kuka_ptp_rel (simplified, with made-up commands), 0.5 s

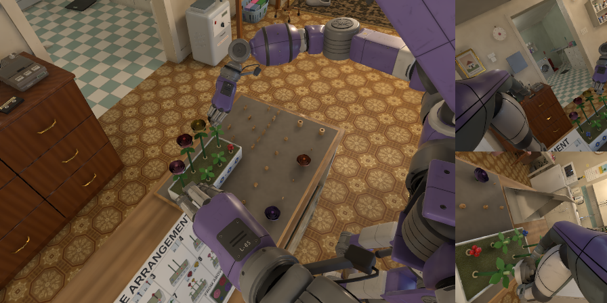R joints 101 29 -88 61 125 -58 -104, 620 -64 216, 44 19 -88, -40 92 0, 26, tips 15 16 124, 15 71 125, 7 44 72, -10 40 64. L joints 104 116 -51 124 125 -52 -6, 343 350 501, 40 -27 -88, -83 29 -47, 96, tips 15 12 123, 21 -106 124, 4 -106 125, -13 -107 122. Torso joints 486. Base. Camera 223 503 909, 33 -52 -78, -88 -46 -7

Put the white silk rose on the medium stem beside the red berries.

R: PTP_REL {A1 0.10, A2 -1.08, A3 -1.33, A4 -0.30, A5 -2.12, A6 0.51, A7 1.12}
R: GRIP(22.6)
L: PTP_REL {A1 -0.02, A2 -0.01, A3 0.05, A4 0.04, A5 -0.03, A6 0.01, A7 0.06}
